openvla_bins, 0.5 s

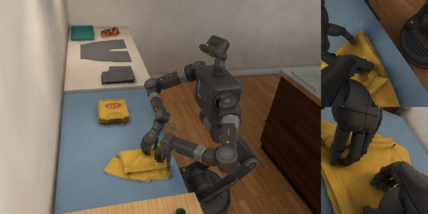R -53 263 1657, -6 83 55, -62 40 -67, 43, tips 15 17 124, 21 75 125, 4 76 125, -13 76 122, -28 79 109. L 28 321 1544, 1 94 33, 29 31 -91, 96, tips 15 12 123, 21 -105 125, 4 -106 125, -13 -107 122, -28 -103 103. Base. Camera 1153, 6 -83 -55

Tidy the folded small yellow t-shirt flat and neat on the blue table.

128 128 128 128 128 128 113 128 128 128 129 129 128 128 128 128 128 128 128 128 128 128 128 130 125 128 128 128 255 128 128 128 128 128 128 128 128 128 128 128 128 128 128 128 128 128 128
